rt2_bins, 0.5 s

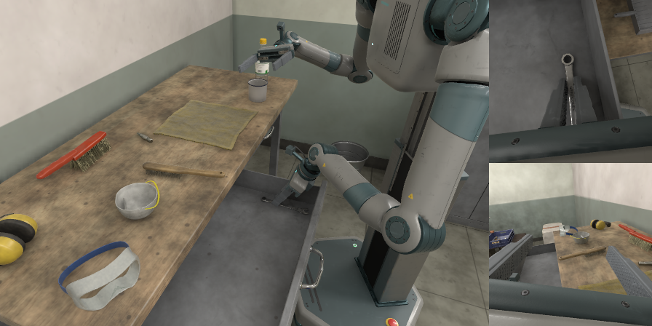R 427 -264 1155, 59 80 -9, 77 -59 -24, 128. L 379 -6 769, 44 -24 -87, -48 -88 0, 12. Camera 580 838 1532, -8 -81 -58, -100 9 1

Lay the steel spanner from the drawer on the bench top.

0 128 128 128 128 128 128 0 125 130 171 128 128 128 254
